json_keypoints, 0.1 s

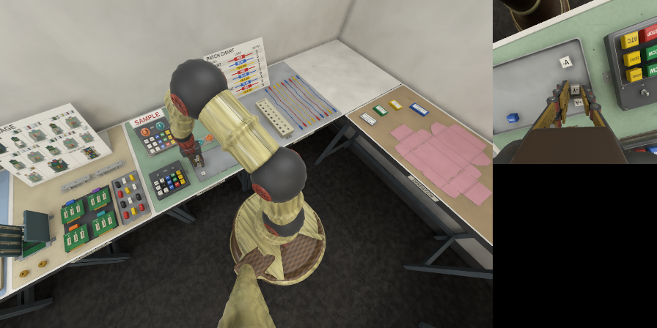R 536 92 31, 0 0 -100, 40 92 -1, 26. Camera 28 154 885, 35 -28 -89, -62 -79 0
{"arm": {"points": [536.4, 92.6, 150.6, 526.7, 71.0, 30.8, 545.2, 113.1, 30.5]}}

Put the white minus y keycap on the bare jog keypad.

{"arm": {"points": [536.2, 92.0, 150.8, 529.1, 76.0, 30.8, 543.2, 108.1, 30.8]}}
